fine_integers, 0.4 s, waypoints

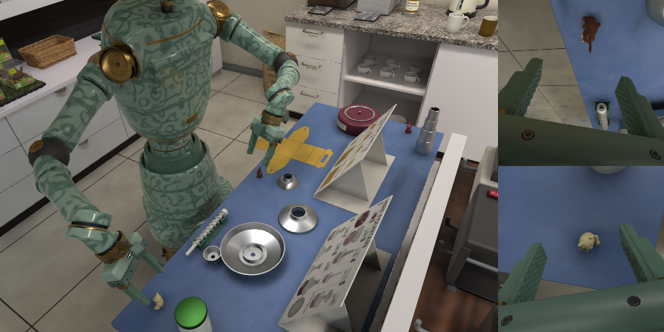R 558 -570 753, 39 17 -90, 41 -91 0, 74. L 496 -47 754, -13 -43 -89, 95 -30 1, 74. Base. Camera 1053 -792 1486, -48 60 -64, 81 59 -6
55760,-57012,75316,-29157,-6191,-6524,7400,49580,-4671,75360,22732,16569,-5367,7400,0,0,0

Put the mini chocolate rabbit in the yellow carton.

55876,-57115,74320,-29148,-6209,-6678,4800,49783,-4713,74398,22731,16584,-5405,4000,-11,-2,0
